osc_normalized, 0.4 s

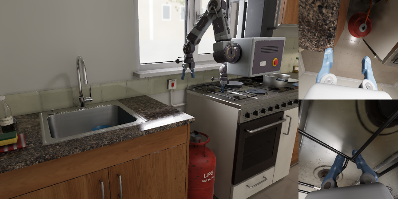R 393 -197 191, 0 0 -100, 76 -64 0, 20. L 254 295 379, 0 0 -100, 0 -100 0, 72. Base. Camera -777 1156 616, 84 -47 -28, -49 -87 -2

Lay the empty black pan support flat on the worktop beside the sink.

[-0.061, 0.473, 0.167, 0.000, 0.000, 0.000, 0.99, 0.000, 0.000, 0.000, 0.000, 0.000, 0.000, -1.00, 0.000, 0.000, 0.000]
